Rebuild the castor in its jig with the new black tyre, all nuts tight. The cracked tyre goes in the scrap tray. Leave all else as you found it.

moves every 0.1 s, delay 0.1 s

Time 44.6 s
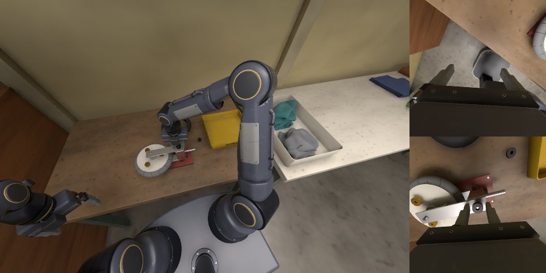C554 R465647343500600500599500487036e526543320 L394630265500600500573500568110e426535203

R500499500500558500500
R500499499501558500500
R501499499501553500500
R502499499500534500500
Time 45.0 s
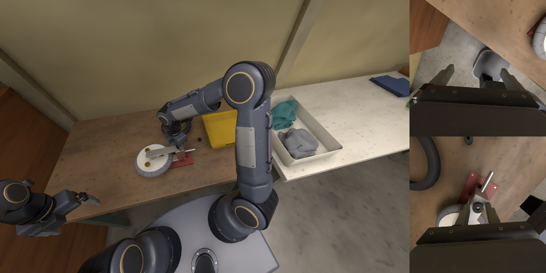C554 R465646343500600500557500418036e521540314 L394630265500600500573500568110e426535203

R501500500500513500500
R501500500
hold
hold
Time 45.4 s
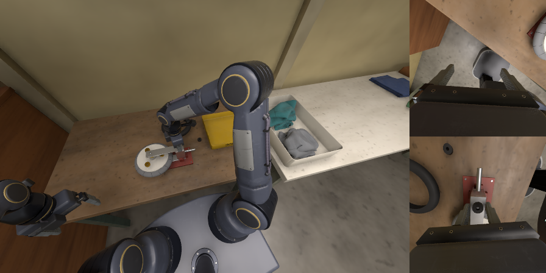C554 R465647343500600500538500408036e520540314 L394630265500600500573500568110e426535203

R501499499500499500464
R501499499500497500500
R501499499500491500500e505502505
R501500499500483500500
R501500499500468500500
